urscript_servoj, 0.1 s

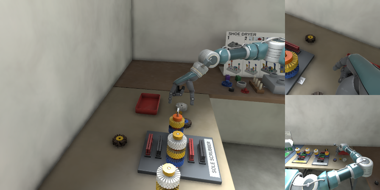R joints 115 73 -119 96 100 -43 28, 582 -310 112, 1 37 -93, 100 -3 -1, 55, tips 15 -1 125, 15 93 126, 7 44 72, -10 40 63, -22 39 57. Torso joints 593. Base. Camera 649 488 538, 12 -88 -45, -99 -13 1
servoj([2.0108, 1.2733, -2.0723, 1.6755, 1.7461, -0.7524, 0.4960])
rq_move(109)
set_thumb([0.015, -0.001, 0.125])
set_index([0.015, 0.093, 0.126])
set_middle([0.007, 0.044, 0.072])
set_ring([-0.010, 0.040, 0.063])
set_little([-0.022, 0.039, 0.057])
set_torso([0.593])
set_base([0.000, 0.000, 0.0000])

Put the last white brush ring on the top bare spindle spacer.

servoj([1.9802, 1.3607, -2.0649, 1.6432, 1.7101, -0.7455, 0.4915])
rq_move(106)
set_thumb([0.015, -0.002, 0.125])
set_index([0.015, 0.095, 0.126])
set_middle([0.007, 0.043, 0.074])
set_ring([-0.010, 0.040, 0.065])
set_little([-0.021, 0.039, 0.058])
set_base([0.000, 0.000, 0.0001])
